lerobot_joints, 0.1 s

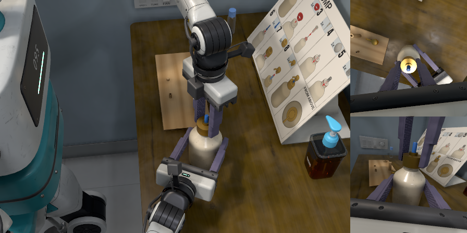R joints 32 32 -76 96 -127 -5 -13, 455 85 71, 46 87 -17, 89 -46 0, 79. L joints 96 24 -103 97 -86 79 -80, 450 75 140, 0 0 -100, 47 -88 0, 43. Torso joints 358. Base. Camera 326 -552 926, 5 64 -76, 99 -11 -2
{"right_j1.pos": 31.8, "right_j2.pos": 32.5, "right_j3.pos": -76.1, "right_j4.pos": 95.5, "right_j5.pos": -127.3, "right_j6.pos": -4.5, "right_j7.pos": -12.6, "right_grip.pos": 62, "left_j1.pos": 95.8, "left_j2.pos": 23.8, "left_j3.pos": -103.4, "left_j4.pos": 96.9, "left_j5.pos": -86.0, "left_j6.pos": 78.5, "left_j7.pos": -80.1, "left_grip.pos": 33, "t1.pos": 358.4, "forward.pos": 0.0, "left.pos": 0.0, "turn_left.pos": 0.0}

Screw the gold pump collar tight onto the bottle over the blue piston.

{"right_j1.pos": 32.2, "right_j2.pos": 32.5, "right_j3.pos": -76.5, "right_j4.pos": 95.4, "right_j5.pos": -127.1, "right_j6.pos": -4.6, "right_j7.pos": -12.3, "right_grip.pos": 57, "left_j1.pos": 95.6, "left_j2.pos": 23.7, "left_j3.pos": -103.3, "left_j4.pos": 97.0, "left_j5.pos": -86.2, "left_j6.pos": 78.6, "left_j7.pos": -107.4, "left_grip.pos": 29, "t1.pos": 358.5, "forward.pos": 0.0, "left.pos": 0.0, "turn_left.pos": 0.0}
